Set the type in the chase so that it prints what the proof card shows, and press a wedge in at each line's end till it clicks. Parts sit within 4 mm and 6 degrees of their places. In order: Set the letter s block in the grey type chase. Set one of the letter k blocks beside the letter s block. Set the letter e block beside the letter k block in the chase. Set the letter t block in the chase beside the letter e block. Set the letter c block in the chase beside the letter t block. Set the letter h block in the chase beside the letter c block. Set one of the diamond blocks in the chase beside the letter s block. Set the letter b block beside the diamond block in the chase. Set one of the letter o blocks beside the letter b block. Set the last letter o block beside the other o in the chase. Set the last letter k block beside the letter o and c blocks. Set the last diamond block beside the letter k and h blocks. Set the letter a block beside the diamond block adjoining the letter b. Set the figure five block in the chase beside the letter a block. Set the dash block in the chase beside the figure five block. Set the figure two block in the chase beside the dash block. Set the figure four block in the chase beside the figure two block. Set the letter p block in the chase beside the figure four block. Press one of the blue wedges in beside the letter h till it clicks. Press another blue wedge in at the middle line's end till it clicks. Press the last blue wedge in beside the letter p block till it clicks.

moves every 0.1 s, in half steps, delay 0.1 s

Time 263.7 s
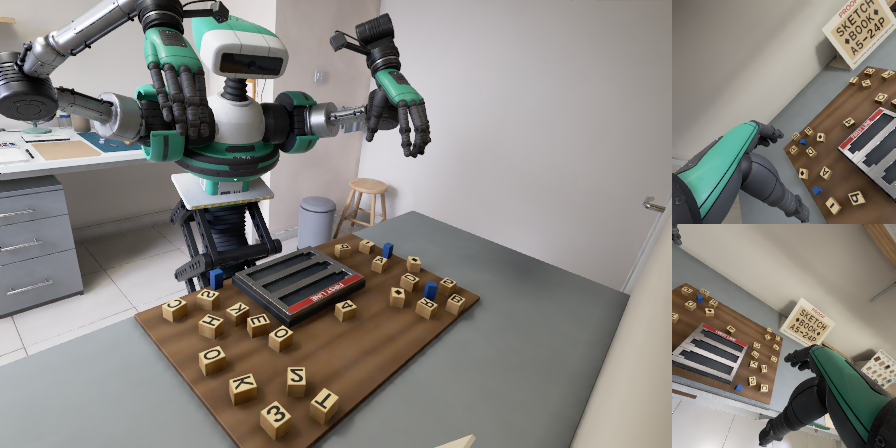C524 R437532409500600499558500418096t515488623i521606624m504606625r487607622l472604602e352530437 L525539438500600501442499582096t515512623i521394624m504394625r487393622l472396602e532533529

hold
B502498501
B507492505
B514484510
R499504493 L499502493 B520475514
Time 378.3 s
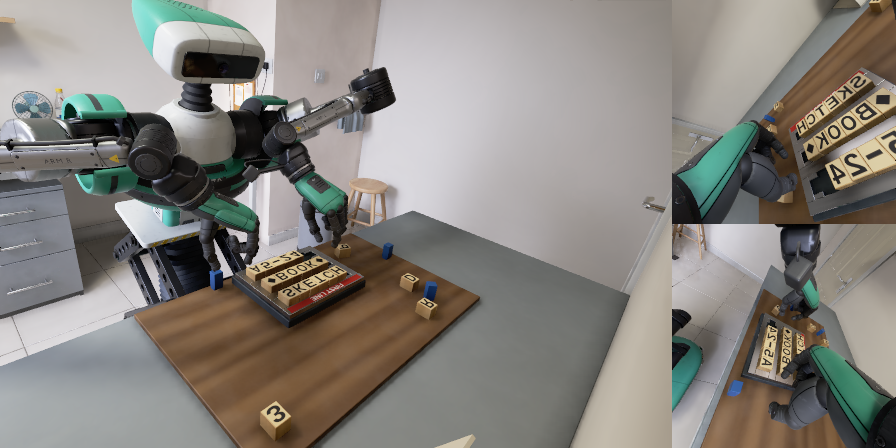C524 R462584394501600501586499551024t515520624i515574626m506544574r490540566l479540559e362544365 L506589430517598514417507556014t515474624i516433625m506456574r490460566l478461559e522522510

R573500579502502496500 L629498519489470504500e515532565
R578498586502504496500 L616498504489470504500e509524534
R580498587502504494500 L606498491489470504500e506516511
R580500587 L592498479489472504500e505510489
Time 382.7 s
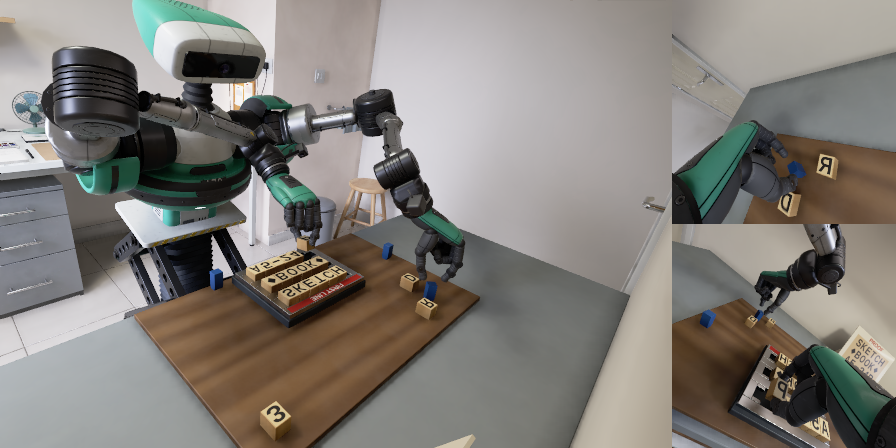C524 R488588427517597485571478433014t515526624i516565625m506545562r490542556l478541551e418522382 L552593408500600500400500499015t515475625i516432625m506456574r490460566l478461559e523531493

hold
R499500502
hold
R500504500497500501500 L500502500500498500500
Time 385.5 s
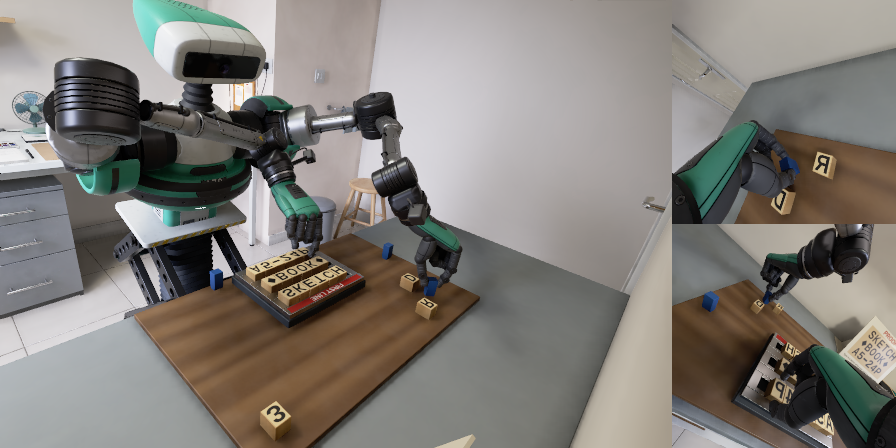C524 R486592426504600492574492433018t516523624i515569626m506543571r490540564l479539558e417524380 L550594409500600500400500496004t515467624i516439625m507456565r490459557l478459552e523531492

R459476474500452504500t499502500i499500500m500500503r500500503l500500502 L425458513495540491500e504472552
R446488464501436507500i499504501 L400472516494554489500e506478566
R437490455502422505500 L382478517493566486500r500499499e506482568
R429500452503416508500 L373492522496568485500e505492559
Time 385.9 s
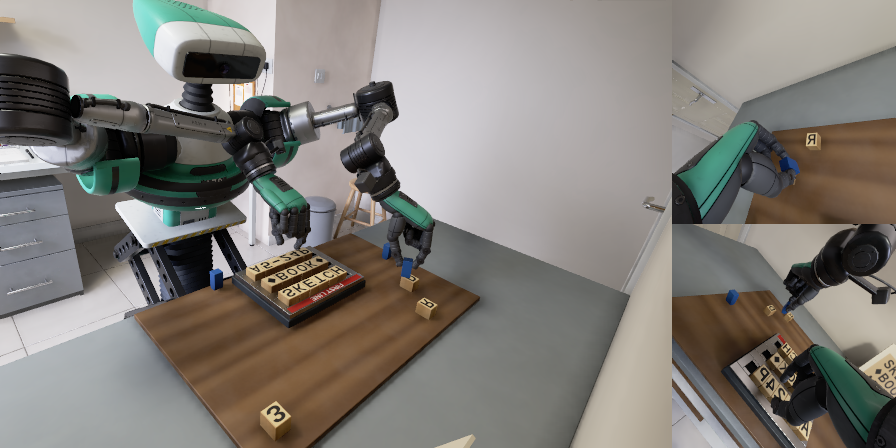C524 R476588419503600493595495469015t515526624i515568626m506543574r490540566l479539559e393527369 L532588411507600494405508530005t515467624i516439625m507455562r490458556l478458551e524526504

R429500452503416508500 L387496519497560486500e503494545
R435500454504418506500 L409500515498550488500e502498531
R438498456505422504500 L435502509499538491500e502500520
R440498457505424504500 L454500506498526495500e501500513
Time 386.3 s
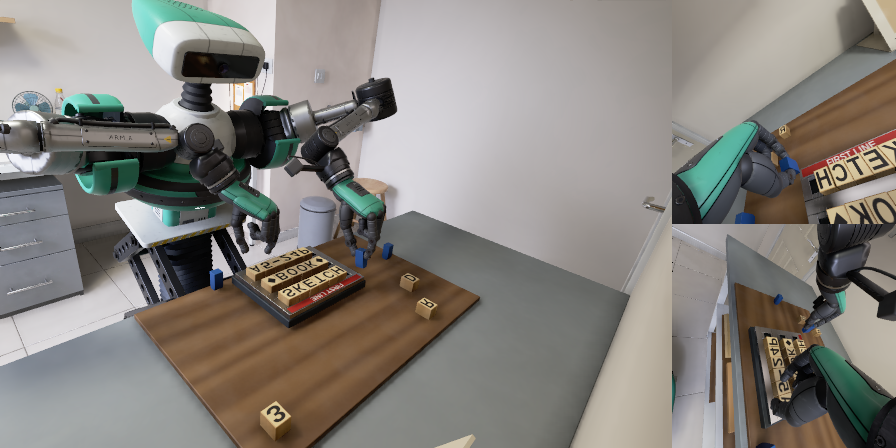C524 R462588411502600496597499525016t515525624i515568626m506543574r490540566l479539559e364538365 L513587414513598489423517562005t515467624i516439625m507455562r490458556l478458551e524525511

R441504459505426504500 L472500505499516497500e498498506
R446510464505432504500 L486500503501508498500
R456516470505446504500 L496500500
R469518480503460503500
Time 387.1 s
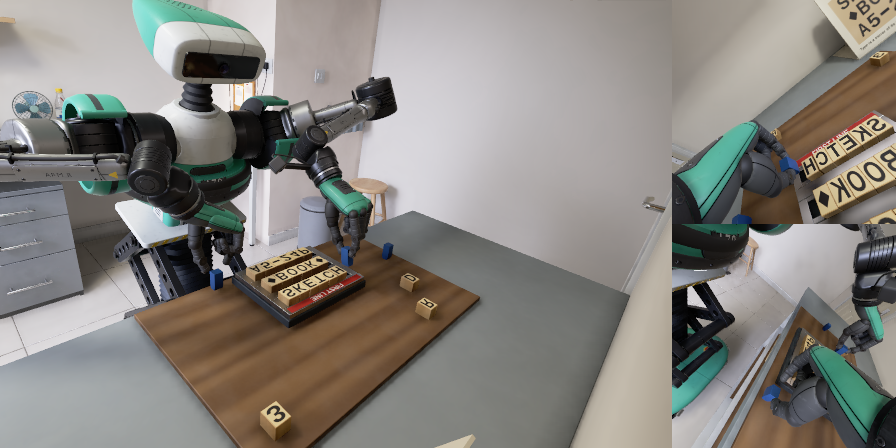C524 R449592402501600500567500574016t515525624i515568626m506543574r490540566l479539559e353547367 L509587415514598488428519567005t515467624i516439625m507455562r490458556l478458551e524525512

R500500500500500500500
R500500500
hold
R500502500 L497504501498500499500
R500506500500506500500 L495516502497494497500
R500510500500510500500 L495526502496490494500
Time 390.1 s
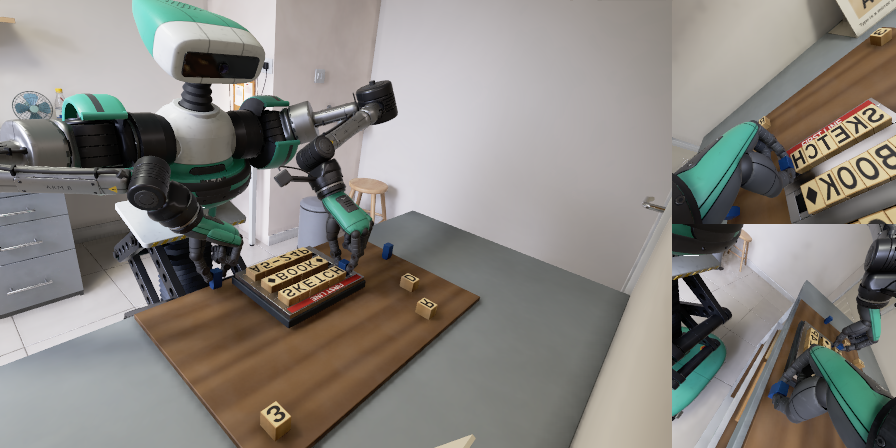C524 R449598402501600499572500570005t515532624i516560626m507544564r490541557l478541551e352549367 L509595414503600498424504565003t516465624i516439625m507455563r490457556l478458551e524527507

L500506500t503468485m500500499
Rr500502499 L500500500
L500496500
hold
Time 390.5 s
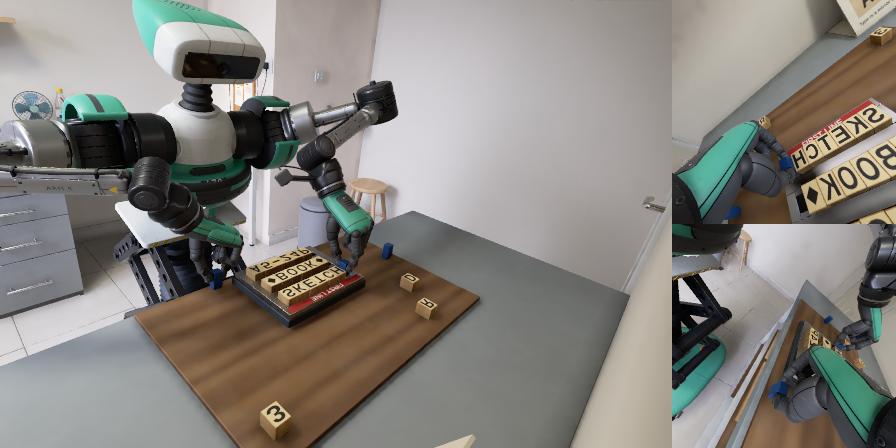C524 R449598402501600500572500570005t515532624i516560626m507545562r490543556l478542551e352549367 L509595414503600499424503565003t515466624i516439625m507455562r490457556l478458551e524527507

L499496502
hold
L500496500
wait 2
L500498500t502478491i504522491
L500500500t501495499i501505499
Lt500501500i500499500
Lt500501500i500499500
Lt500501500i500499500
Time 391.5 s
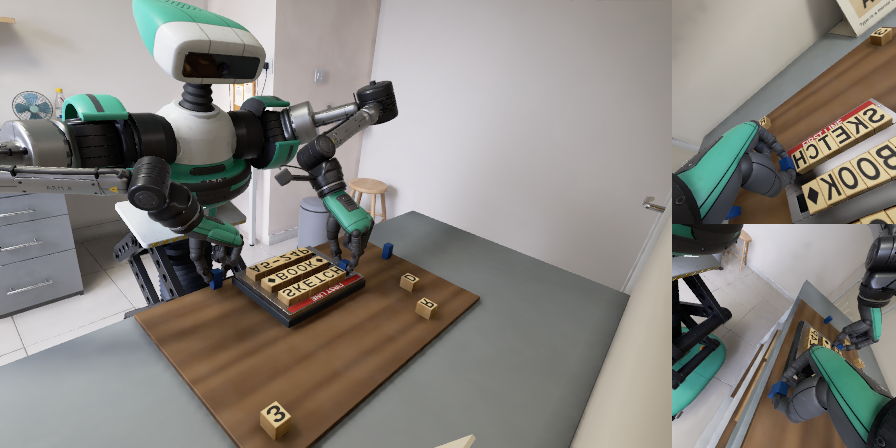C524 R449598402501600500572500570005t515532624i516560626m507545562r490543556l478542551e352549367 L509594414503600499424503565006t516468624i515437626m507455562r490457556l478458551e524527507

Lt500502500i500498500
L499498502t500506500i500495500m500500502r500501502l500501501
Lt500506500m500503504r500500504l501503503
Lt500504500i500498500m500501506r500501503l500501504
L500500500m500500506r500502506l500501503
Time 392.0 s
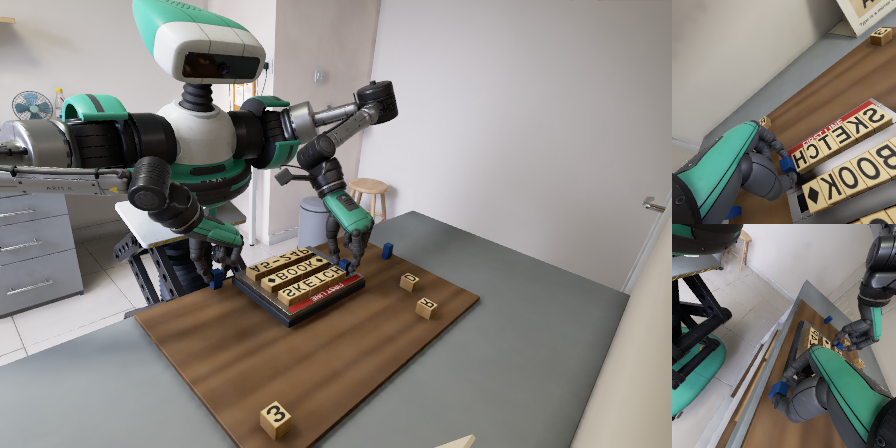C524 R449598402501600500572500570005t515532624i516560626m507545562r490543556l478542551e352549367 L509594414503600499424503565014t515474624i515432626m507457565r490458559l478460553e524527507

R502496501 L502500501500502500500m499500506r500502505l500499504
R513474506499510497500 L507494509500512500500m500500502r500501505l501501504
R528448512499524497500 L514490519500526500500m500500502l501501504
R549416523497544497500e529458493 L527484533502544501500m500500502
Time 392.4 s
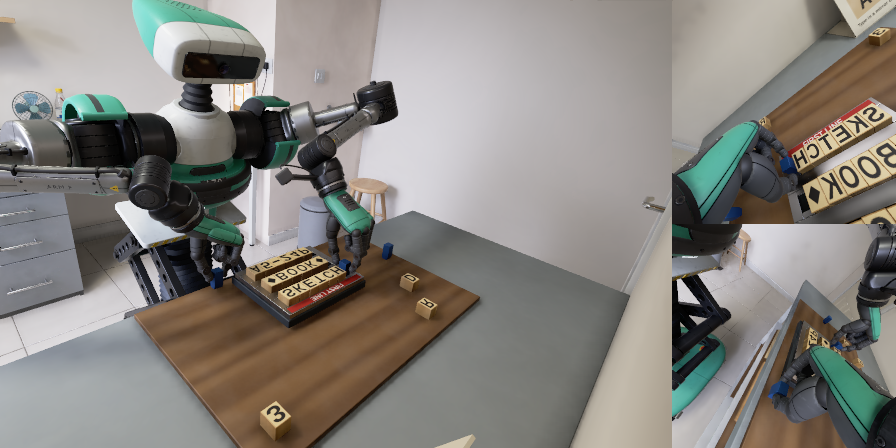C524 R451595402502600499575499566005t515532624i516560626m507545562r490543556l478542551e353548367 L510594415503600499428503569014t515474624i516432626m506457571r490460565l478461558e525528512

R567400531496560494500e548438495 L537486546504560502500i500499500r500500501
R580406537495570491500e569422497 L544488554504572502500m500500502
R583432540496574489500 L545496557504578502500
R584458538498576488500 L547494553502580501500
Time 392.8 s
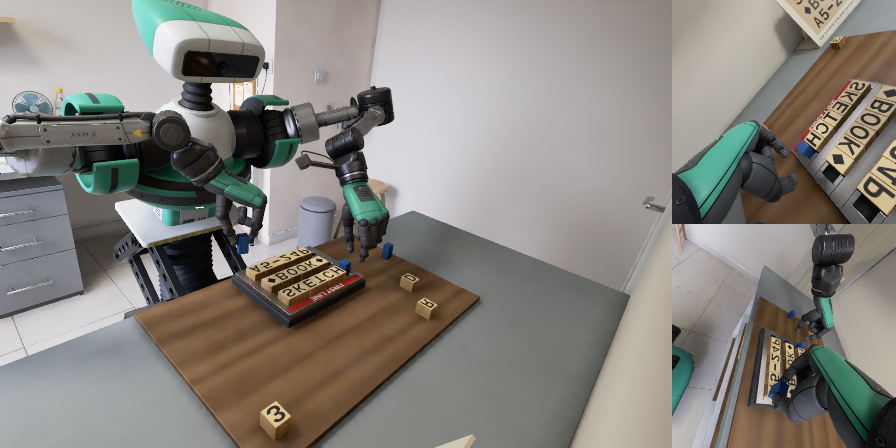C524 R465577408505600496595497530005t515532624i516560626m507545562r490543556l478542551e366533366 L517591425502600500463501593015t515474624i516432626m507457573r490460566l479461559e525535533

R583478536499574487500 L545496552501578503500
R585496536499576487500 L544498554501578503500
R587514540499578487500e643434546 L547500557502582501500
R586532539500576485500e651450563 L546502555502580501500
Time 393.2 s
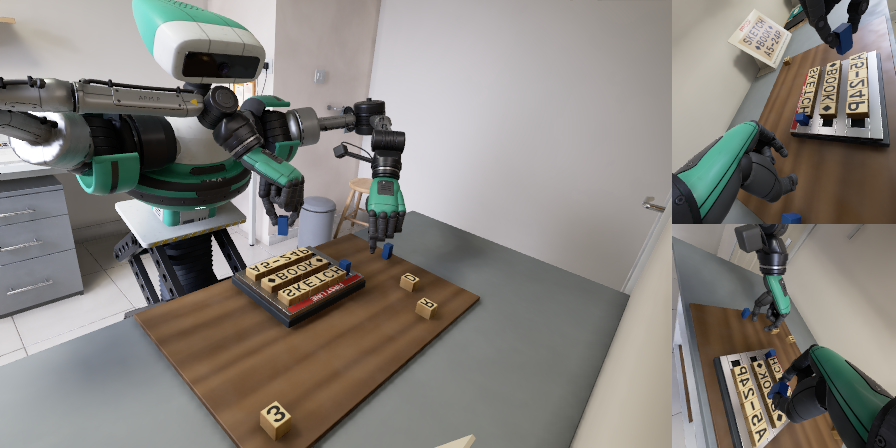C524 R482573415509599492597489479005t515532624i516560626m507545562r490543556l478542551e391520372 L526591435501600500517500599015t515474624i516431626m507457574r490460566l479461559e524543542

R576546535500568485500e643474568 L541504550501574503500
R562552527501556487500e620496560 L533506540501560503500
R544550519500542489500 L522508529502544501500
R528540512501528494500 L512508518504530502500
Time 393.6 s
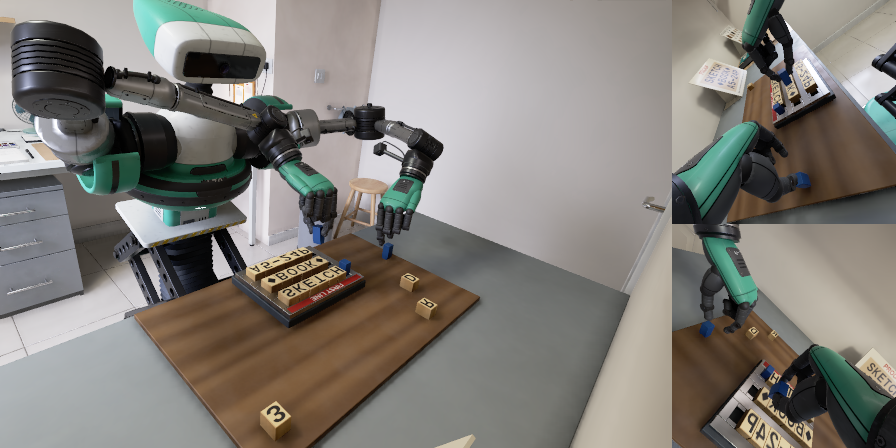C524 R497582421513598488578482440005t515532624i516560626m507545562r490543556l478542551e416517383 L534592445500600499559501580015t515474624i516431626m507457574r490460566l479461559e524545541

R513524506500514496500 L505504509502516501500
R504510502501506498500 L503502503
L500500500501502498500
hold
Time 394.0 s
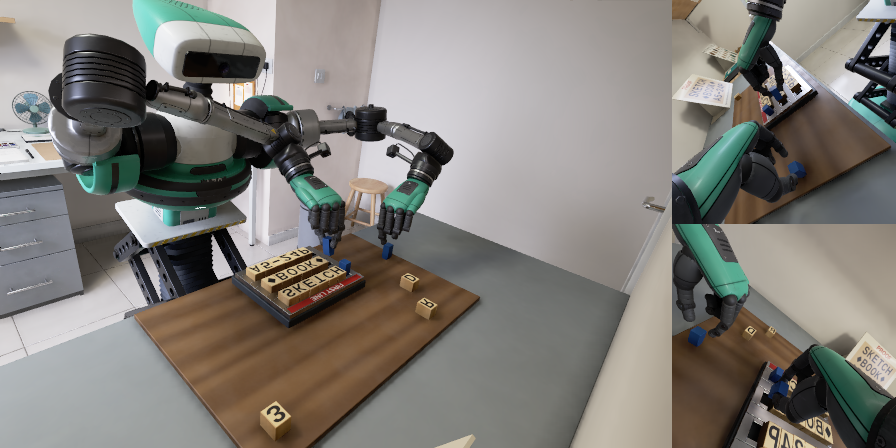C524 R500586422515598487571480432005t515532624i516560626m507545562r490543556l478542551e420518386 L535593446500600500567501574015t515474624i516431626m507457574r490460566l479461559e525545539

L500498500
hold
hold
hold
R499512502496502498500 L497504501501492503500
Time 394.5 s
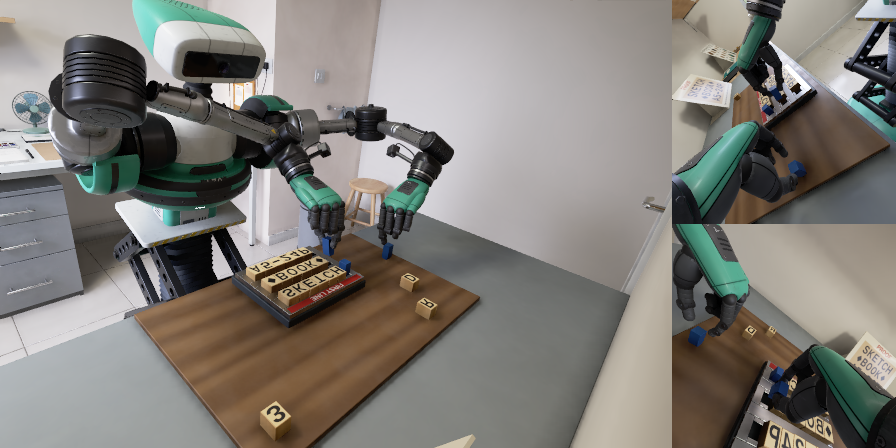C524 R499586422515598487571480432005t515532624i516560626m507545562r490543556l478542551e420518386 L536593446500600500568500574015t515474624i516431626m507457574r490460566l479461559e525545539

R499524502494504498500 L500510500501486503500
R499528502 L500516500499486502500
R498522499498502499500 L502518501500490500500
R495514502498500499500 L500518500
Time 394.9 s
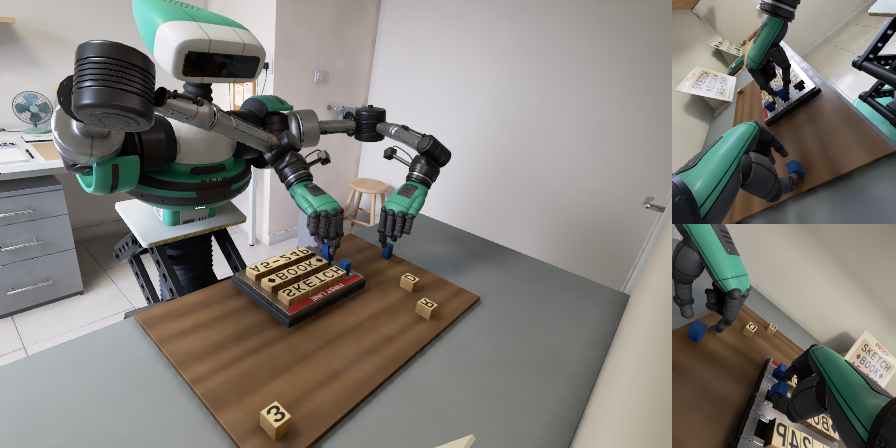C524 R499591422515598484569478431005t515532624i516560626m507545562r490543556l478542551e423520387 L536596447499600500561500579015t515474624i516431626m507457574r490460566l479461559e524546541

R491508505500500500500 L498516499t500497500i500503500
R497506503506500507500 L497514501t500495500i500506500
R503506497512500514500e496504494 L499510502
R507508494518500519500 Lt500496500i500506500e500494500
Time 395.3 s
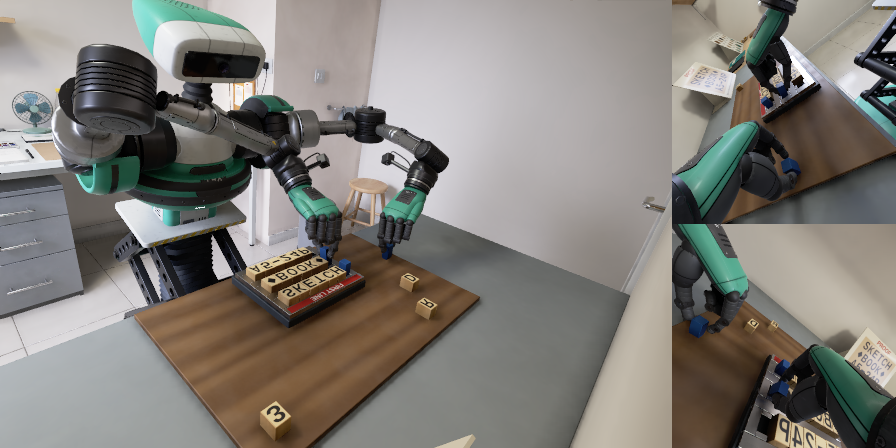C524 R499593423512598487570483431005t515533624i516560626m507545562r490543556l478542551e423521386 L535599447499600501561500580009t515470624i516436626m507457574r490460566l479461559e525547541

R508506492520500519500 L500500500t499496500i500506500
R504504495515500515500 Li500506500
R503502499 Lt500496499i500505498
Lt502490497i502511496m500500498r500500497l500499498
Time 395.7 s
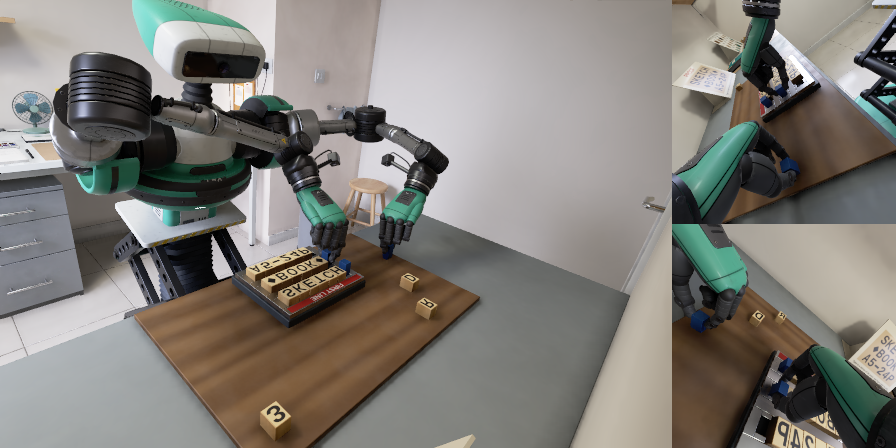C524 R500594422502600497571497430005t515533624i516560626m507545562r490543556l478542551e422523384 L535599446499600501561500580006t515469625i515440626m507457574r490460566l479461559e524546541

Lt503483494i503516493m500500497l501500497
Lt502483494m500500497r500500497l501499497
Lt502482494i503517494m500500497r500500497l501499498
Lt501482494m500500497r500500497l501500498
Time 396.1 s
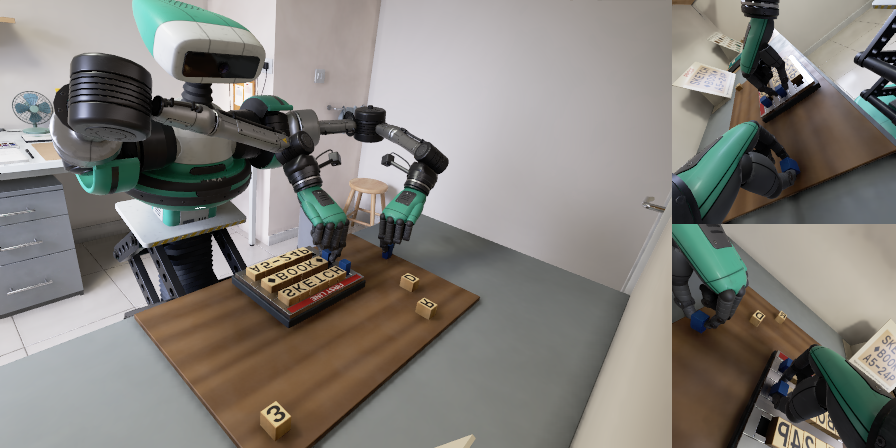C524 R500594422502600497571497430005t515533624i516560626m507545562r490543556l478542551e422523384 L535599447499600501561500580004t516468624i516440625m507456570r490460563l479460556e524546541

R499504502t503525491i505474488m500500501 Lm500500497r500500497l500500498
R498508499t504532486i507467483 Lm500500497r500500497l500500498
R498512499t504532485i507467482
R498514499t504533485i507466482 Lm500500497r500499497l500499498
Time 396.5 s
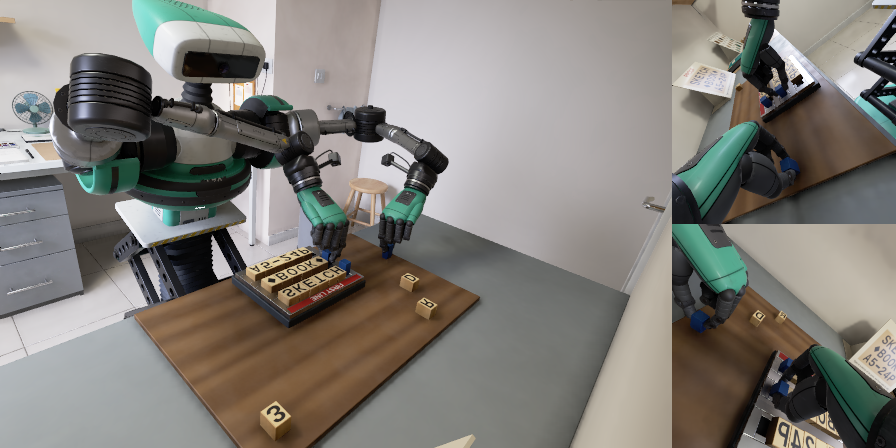C524 R500594422502600497571496430004t515533624i516559625m507545563r490543556l478542551e422523384 L535599447499600500561500580004t515468624i516440626m507456567r490460559l479460554e524546541

R500516500m500500499
R500518500 Lm500500497l500499498
hold
R497518501 Lt502483495m500499498r500499499l500499499
R498514499
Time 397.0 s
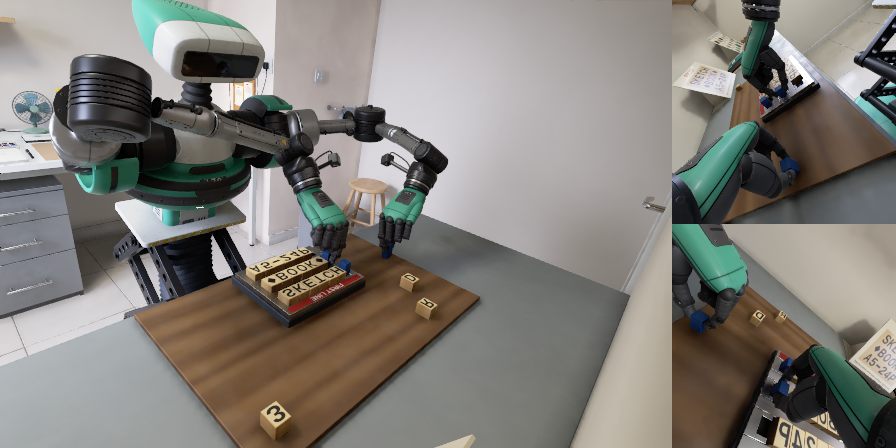C524 R500594422502600497571496430004t515533624i516559625m507545562r490543556l478542551e422524384 L535599447499600500561500580004t515468624i516440626m507456563r490459557l478459551e524546541

R498506499
R500502500 Lr500498499
R499498502
R499496502
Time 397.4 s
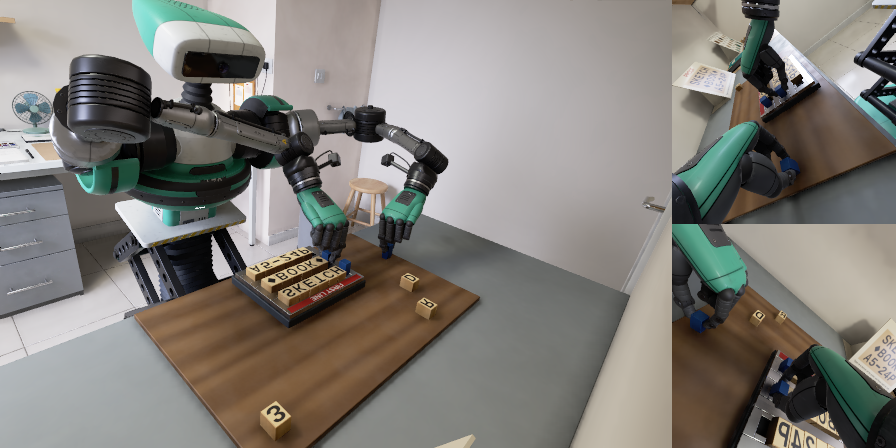C524 R500594422502600497571497430004t515533624i516559625m507545562r490543556l478542551e422524384 L535599447499600501561500580005t515468624i516440626m507455563r490457556l478458551e524546541

R499496502
hold
hold
R499498502t502517494i503482493 Lt503483494
R499500502t500499500i500499500
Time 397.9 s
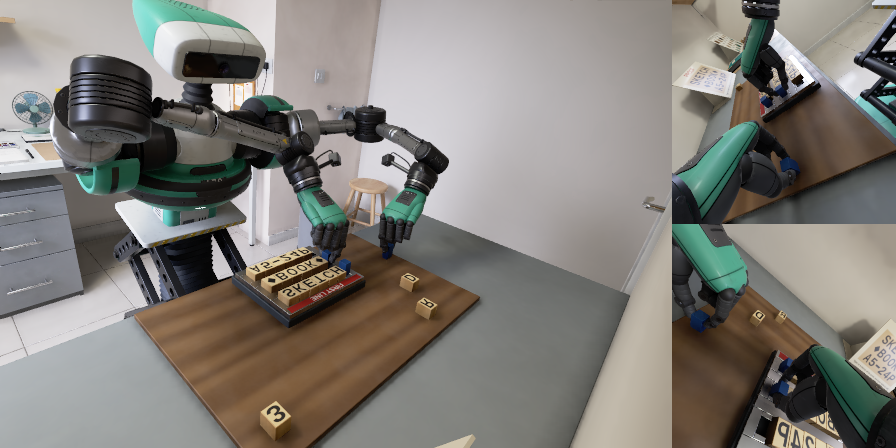C524 R500594422502600497571497430004t515533624i516560626m507545562r490543556l478542551e422524384 L536599446499600501561500580005t515468624i516440626m507455563r490457556l478458551e524546541

Ri500501500
Rt500499500i500501500
R498498499t500498500i500501500
Rt500497500i500501500
Rt501495500i500505499m500499504r500498504l500499503
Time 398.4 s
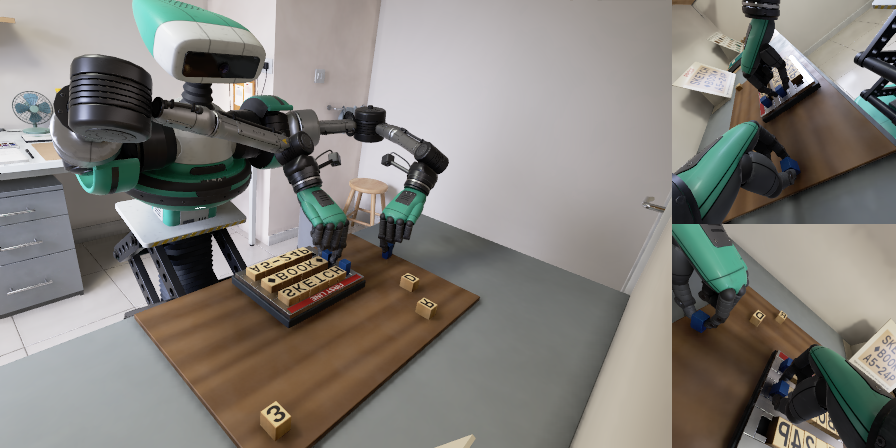C524 R500594422502600497571497430009t515531624i515563626m507545562r490543556l478542551e422523384 L536599447499600501561500580005t516467624i516440626m507455563r490457556l478458551e524546541

R500500500i500505499r500499504
Rt500498500m499499508r500498507l501498506
R500496500i500501500m499500504 L492494499498506499500
R500486500r500500503l500500503 L483484495498518499500
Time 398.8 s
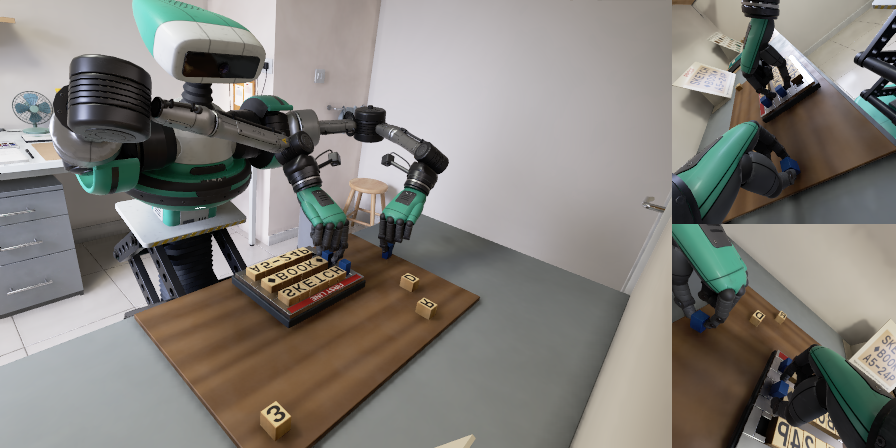C524 R500594422502600497571497430015t515526624i515568625m506543569r490541562l479540556e422524384 L535599447499600500561500579005t516467624i516440626m507455563r490457556l478458551e524546541

R494472493m500500502r500500502l500500502 L465470489497538497500
R485462480r500500502l500500502e470480489 L448456484498556495500
R469462461t500493500i499506500m500500502e449480476 L431454477497572492500e510476446
R454468441m500500502r500500502e430488461 L420460474498584490500e514470432
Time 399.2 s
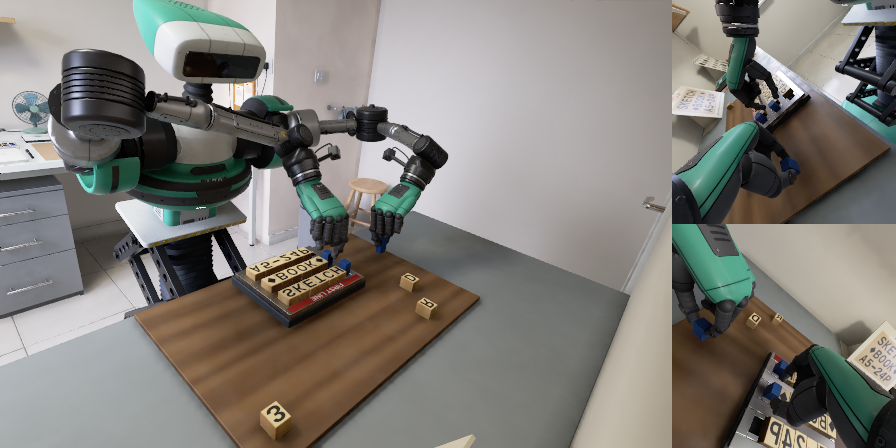C524 R498588419502600497571496430015t515526624i515568625m506543571r490541565l478539559e416520382 L528592444502600498581500558005t516467624i516440626m507455563r490457556l478458551e526543534

R440478422i500505500m500500502e410498450 L414474472498590488500e512472422
R432488410502500501500m500500502e396508449 L414486472499590487500e507476414
R427494406m500500502e384516450 L416494473499590487500e504478410
R426498403501498503500e383526458 L416498473502590486500e497478405
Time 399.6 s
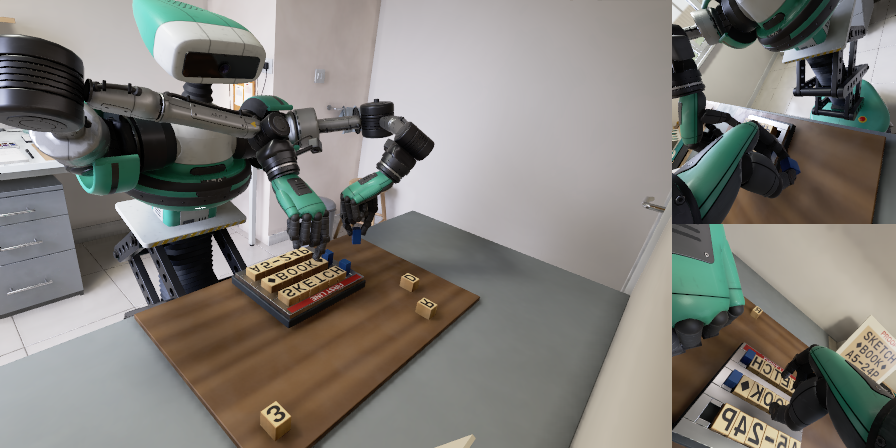C524 R486584404502600498571497430024t515520624i515574625m506543573r490541566l478539559e396522372 L511588438508599493600492500005t516467624i516440626m507455563r490457556l478458551e528538518

R426500403e382534466 L420498474502584486500e495478406
R426500405501500503500e381538477 L429500478504574486500e486480416
R426500405e383540489 L444500483503558488500e485484433
R427498406502500501500 L462500488501542492500e488488451
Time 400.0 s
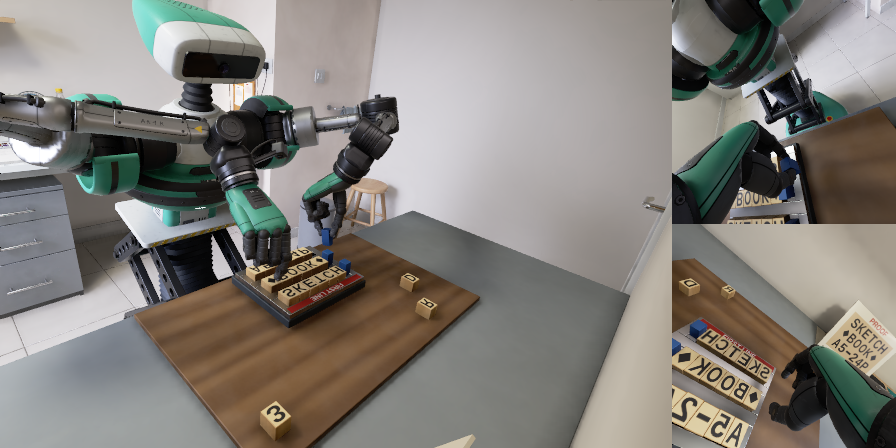C524 R470584384501600499572498430025t515519624i515574625m506543574r490541566l478539559e371529367 L496587433513599489583483446005t516467624i516440626m507455563r490457556l478458551e526534501

R431500412 L476500494502526496500
R440500422 L488498497501514498500
R454498439 L494498498
R467498455
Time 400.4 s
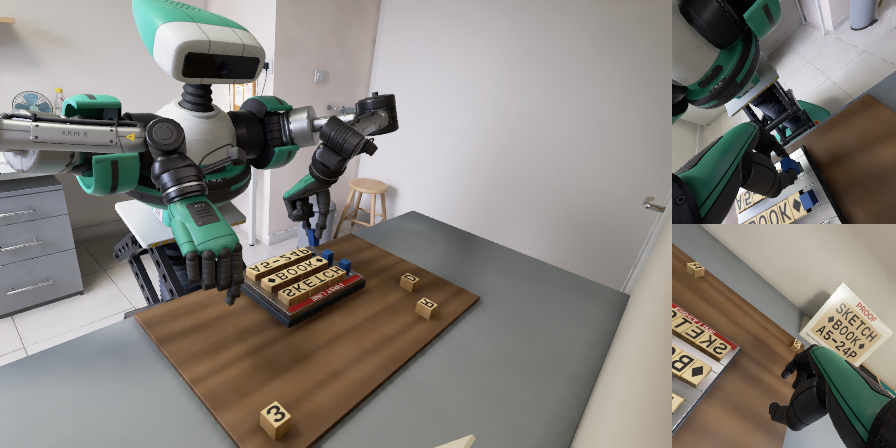C524 R457584367501600500572499431025t515519624i515574625m506543574r490541566l478539559e353539368 L491587432514598487571481433005t516467624i516440626m507455563r490457556l478458551e524533497

R480498472
R488500486
R495500496
hold
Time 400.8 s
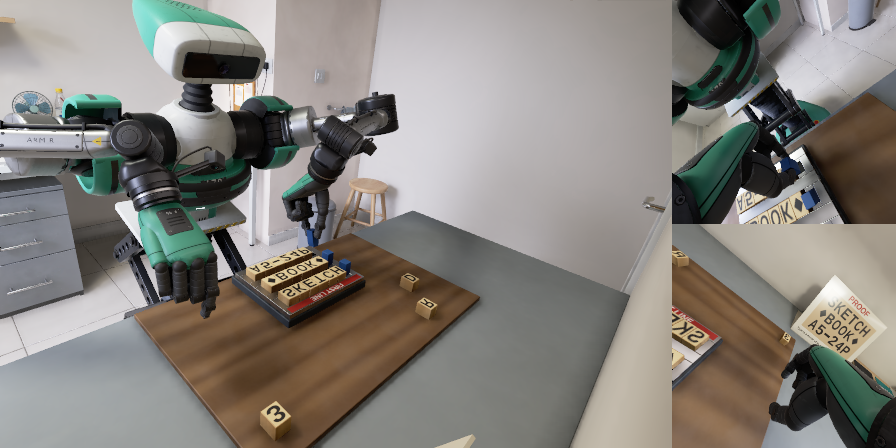C524 R453584362501600499572499431025t515519624i515574625m506543574r490541566l478539559e350541369 L491587432513598487572481433005t516467624i516440626m507455563r490457556l478458551e524533496

hold
L499500502
hold
L500502500
L501512498504504506500
L502522496506508511500
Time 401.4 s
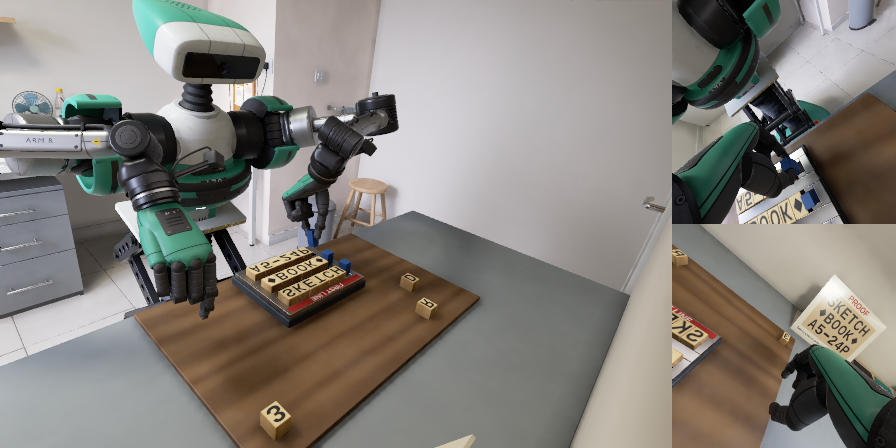C524 R453584362501600499572499430025t515519624i515574625m506543574r490541566l478539559e350541369 L491588432512598487571483432005t516467624i516440626m507455563r490457556l478458551e525534496

L501526498
L499520497
L494514504
L491506507502500501500
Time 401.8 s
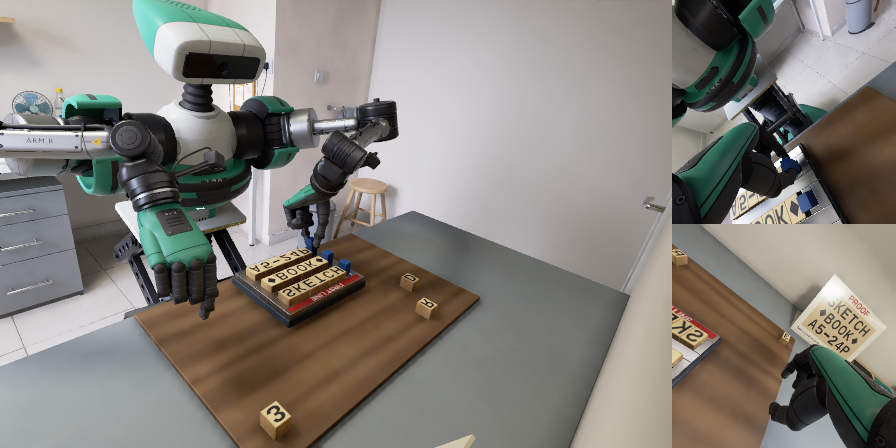C524 R453584362501600499572499430025t515519624i515574625m506543574r490541566l478539559e350541369 L491593431508599489570487430005t516467624i516440626m507455563r490457556l478458551e525537495

L497506503506500507500
L503506497512502514500
L508508492518502519500e495516472
L508506491519500521500e494518469
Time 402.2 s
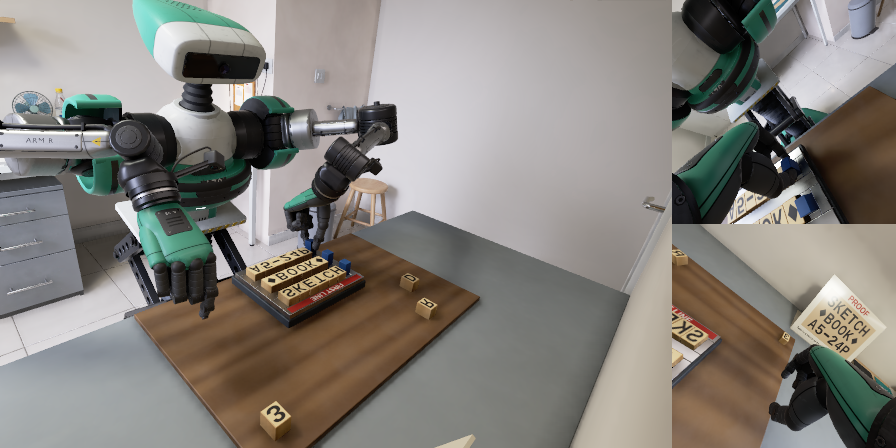C524 R453584362501600499572499430025t515519624i515574625m506543574r490541566l478539559e350541369 L491594431500600496570497429005t517468624i516440626m507455563r490457556l478458551e525539492

L505504493513500514500e494510478
L503502499
hold
R500500500 Lt500483495
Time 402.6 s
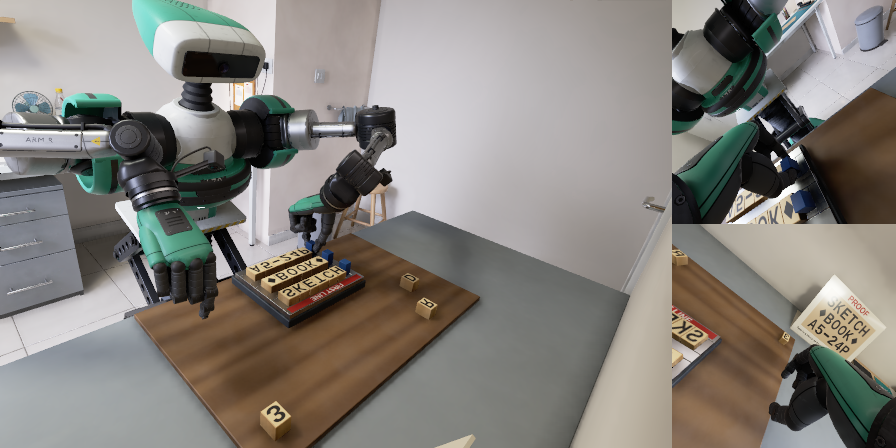C524 R453584362501600499572499430025t515519624i515574625m506543574r490541566l478539559e350541370 L491594431494600502570506429005t517467624i516440626m507455563r490457556l478458551e524540489

hold
L500504500t501474490i504526488m500500501r500500501
L499508502t503467485i506533483
L499512502t503467484i506533482r499500500
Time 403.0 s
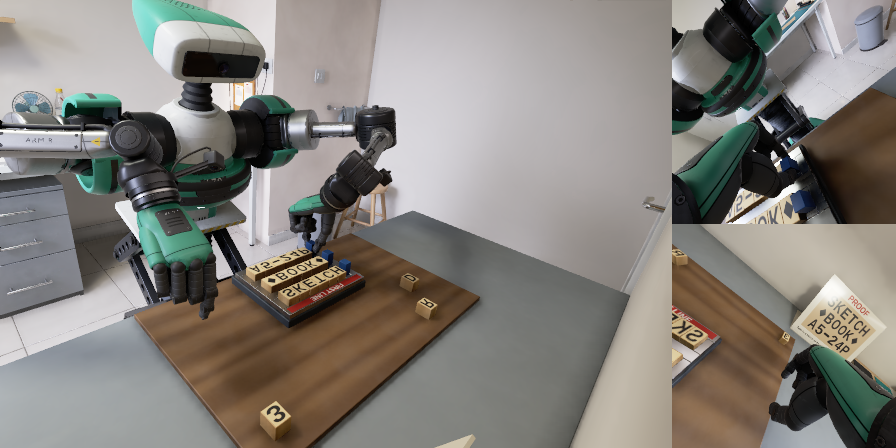C524 R453584362501600499572499430025t515519624i515574625m506543574r490541566l478539559e350541369 L491594431494600502570505429004t517467624i517441626m507455563r490457556l478458551e524540489

L499516502t503466484i506534482
L500518500502500501500m500500499
L500518500
L500518500
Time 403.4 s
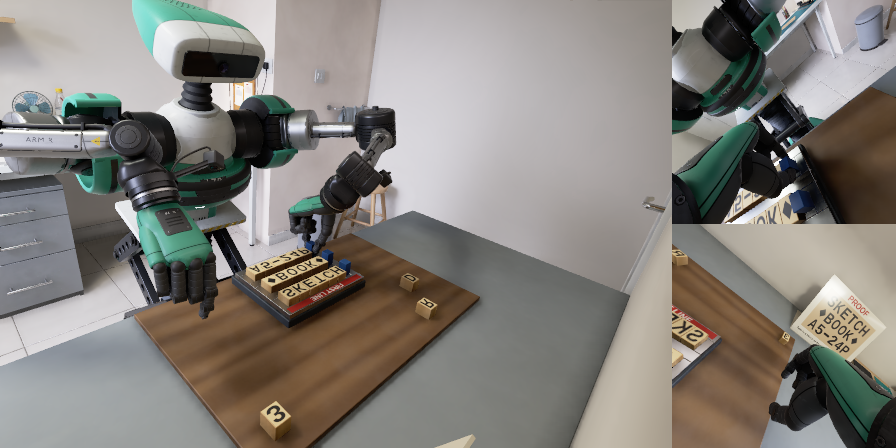C524 R453584362501600499572499430025t515519624i515574625m506543574r490541566l478539559e350541369 L491595431494600502570506429003t516467624i516441625m507455563r489457556l478458551e524541489

L499518502
L499514502
L499508502
L499502502
L499498502
L499496502
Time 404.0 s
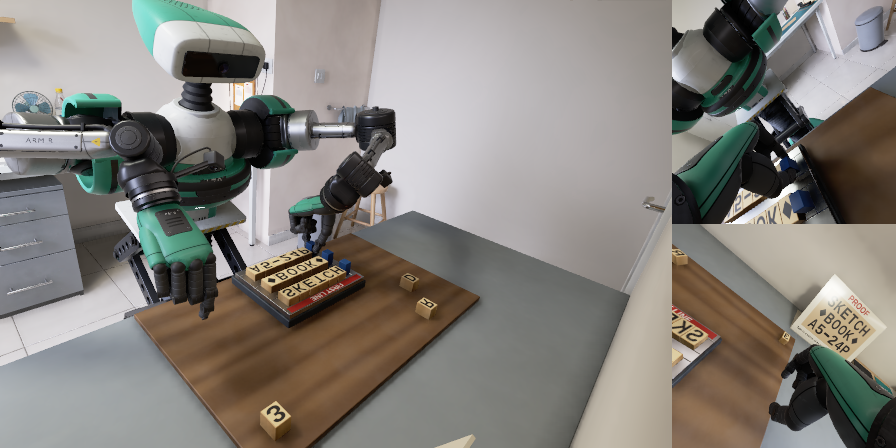C524 R453584362501600499572499430025t515519624i515574625m506543574r490541566l478539559e350541369 L491595431494600503570506429004t516467624i516441625m507455562r489457556l478458551e524541489

hold
L499496502
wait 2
L499498502t501482494i503518493
L499500502t501500500i500501500
Lt500501500i500499500
Lt500501500i500498500
L500500500t500501499
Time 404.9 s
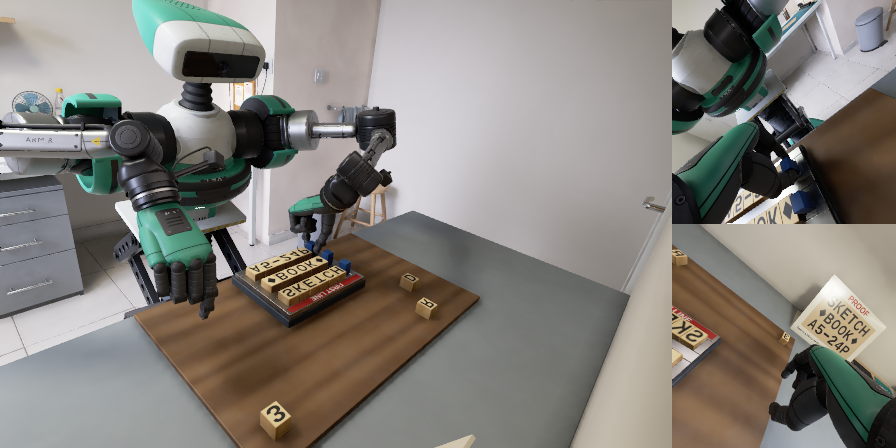C524 R453584362501600499572499430025t515519624i515574625m506543574r490541566l478539559e350541369 L491594431494600503570506429007t516470625i515439626m507455562r489457556l478458551e524541489

Lt500501500i500498500
Lt500505500i500494500m500501504r500502503l501502502
Lt499504500r500501503l500501502
Lt499502500m499501508r500502506l501502506
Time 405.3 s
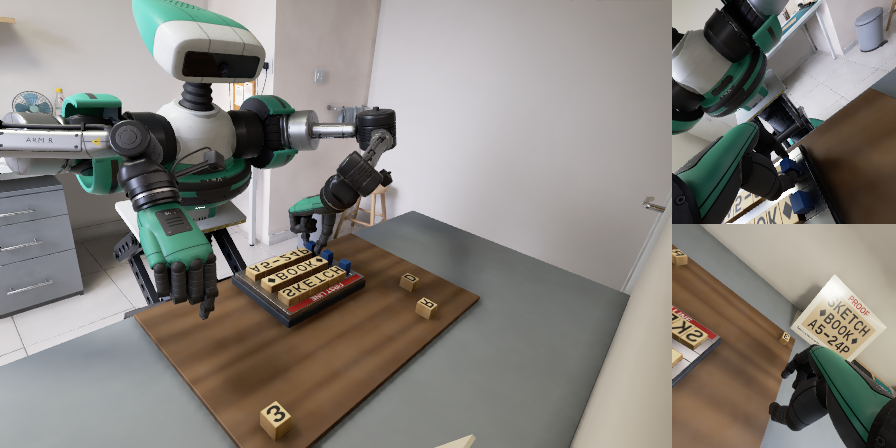C524 R453584362501600499572499430025t515519624i515574625m506543574r490541566l478539559e350541369 L491594431494600503570506429012t516473624i516435626m507456565r490458558l478459552e524541489

Lr500500504l500500504
L504488502500490500500m500500506r500500503l500500502
L512470503501478498500m500500502r500500502l500500502
L524446506501456498500t500506500i500495500m500500502r500500502e508474543
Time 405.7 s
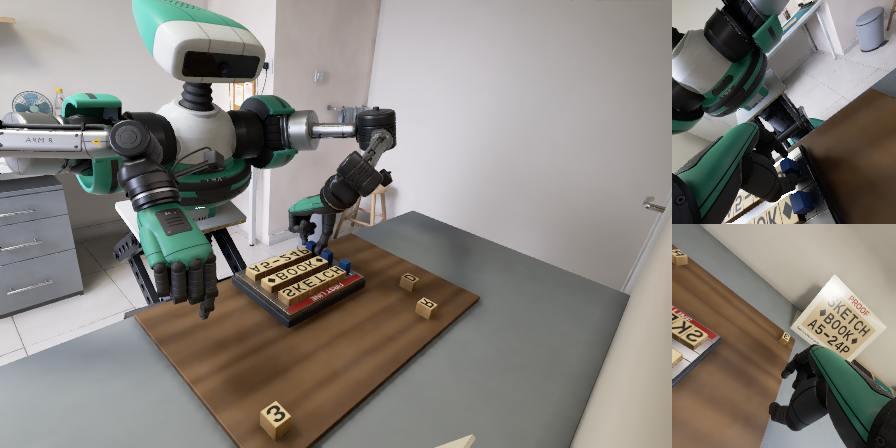C524 R453584362501600499572499430025t515519624i515574625m506543574r490541566l478539559e350541369 L492593431494600502573506432014t515474624i516432626m506457572r490459562l478460556e525540491

L535428511502436496500t500511500i500489500m500500502r500500502e510468559
L545426513502418496500t500516500i500485500r500500502l501500501e512472579
L550440515503406497500t500513500i499488500l501500501e512482592
L553462514503400497500r500501501e506488598
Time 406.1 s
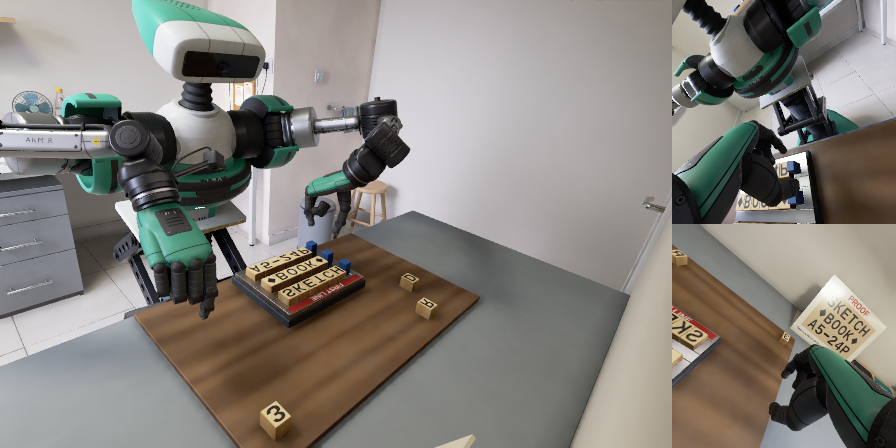C524 R453584362501600499572499430025t515519624i515574625m506543574r490541566l478539559e350541369 L500580433496600501596504473033t515486624i516419626m506457574r490459565l478460558e527535506

L555478515502400496500l500501501e502498601
L555490515502400496500e496502601
L555496515502398496500e490506598
L554498512500398496500e485510596
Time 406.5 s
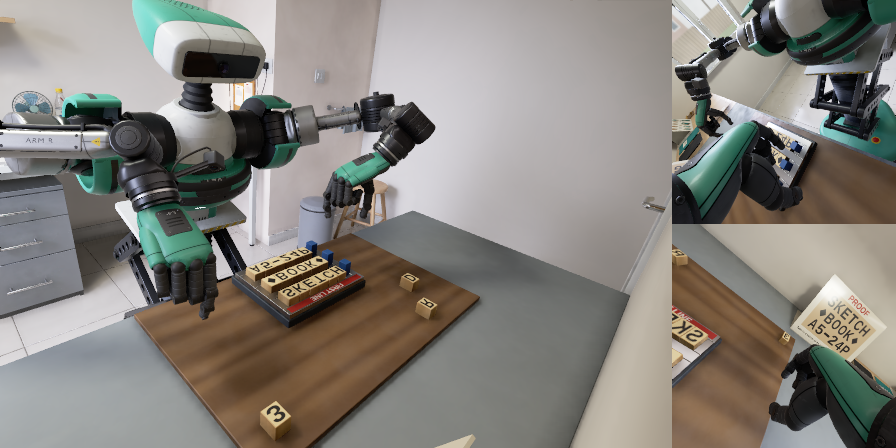C524 R453584362501600499572499430025t515519624i515574625m506543574r490541566l478539559e350541369 L511576435497600501590502543041t515492624i515415626m506457574r490460566l478461559e526535526

L554498512500398496500e480512592
L549498512499406497500e479510574
L543498512499418497500e481510559
L534498508499436497500e485506539
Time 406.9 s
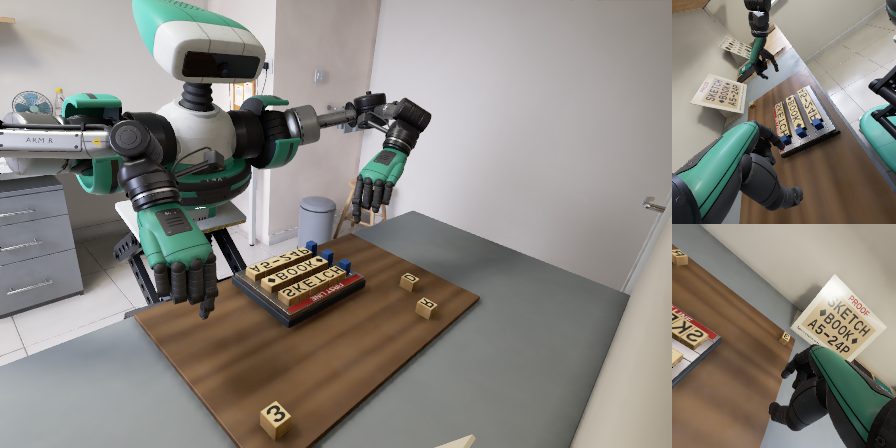C524 R453584362501600499572499430025t515519624i515574625m506543574r490541566l478539559e350541369 L521576438498600500543500590041t515492624i515415626m506457574r490460566l478461560e523537541

L524500506499454497500
L514500504499472497500
L508500501501486498500
L504500502500494500500
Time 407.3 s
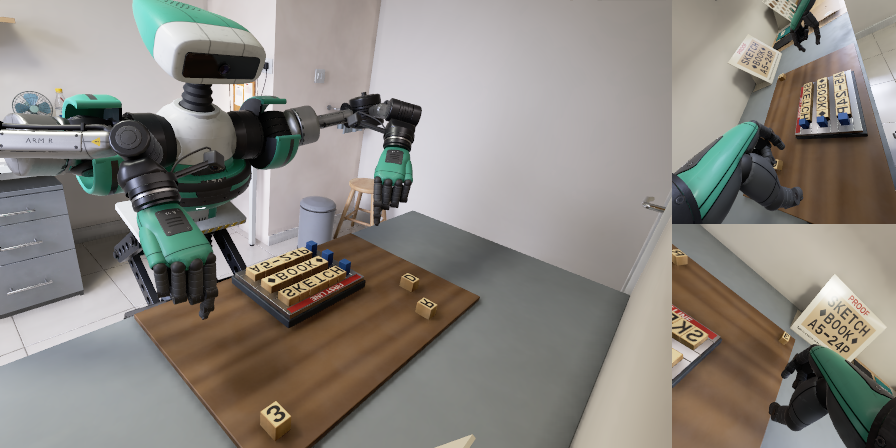C524 R453584362501600499572499430025t515519624i515574625m506543574r490541566l478539559e350541369 L526576439500600499515501599041t515492624i515415626m506457574r490460566l478461560e521538545

hold
hold
hold
hold
